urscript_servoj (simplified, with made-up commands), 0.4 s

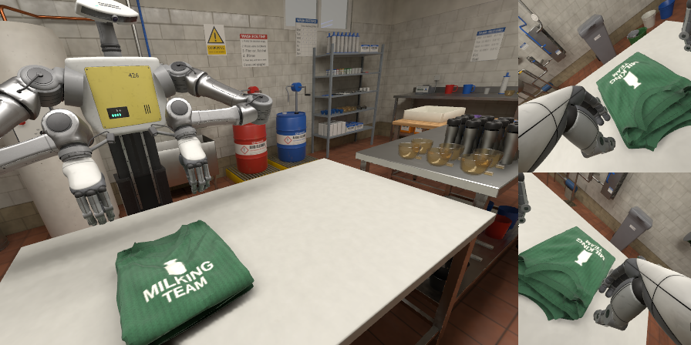R joints 36 51 -53 137 31 -96 76, 507 -178 1014, -13 0 -99, 99 1 -13, 33, tips 15 26 135, 25 75 135, 7 76 136, -12 76 132. L joints 57 43 -75 132 35 -95 94, 512 65 1013, -14 0 -99, -99 4 14, 31, tips 15 -27 134, 25 -74 135, 7 -74 135, -11 -75 131. Torso joints 845. Base. Camera 1179 -151 1308, -76 54 -37, 60 80 -7
right: servoj([0.6222, 0.8879, -0.9313, 2.3998, 0.5449, -1.6823, 1.3273])
right: rq_move(174)
right: set_thumb([0.015, 0.026, 0.135])
right: set_index([0.025, 0.075, 0.135])
right: set_middle([0.007, 0.076, 0.136])
right: set_ring([-0.012, 0.076, 0.132])
left: servoj([0.9866, 0.7441, -1.3031, 2.3092, 0.6075, -1.6506, 1.6420])
left: rq_move(178)
left: set_thumb([0.015, -0.027, 0.134])
left: set_index([0.025, -0.074, 0.135])
left: set_middle([0.007, -0.074, 0.135])
left: set_ring([-0.011, -0.075, 0.131])
set_torso([0.845])
set_base([0.000, 0.000, 0.0000])

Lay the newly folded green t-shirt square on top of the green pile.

right: servoj([0.5198, 0.8496, -1.0440, 2.2942, 0.2394, -1.4607, 1.2603])
right: rq_move(159)
right: set_thumb([0.014, 0.023, 0.135])
right: set_index([0.025, 0.078, 0.135])
right: set_middle([0.007, 0.079, 0.136])
right: set_ring([-0.012, 0.080, 0.132])
left: servoj([0.9176, 0.6898, -1.4448, 2.1959, 0.3054, -1.5052, 1.6141])
left: rq_move(177)
set_torso([0.844])
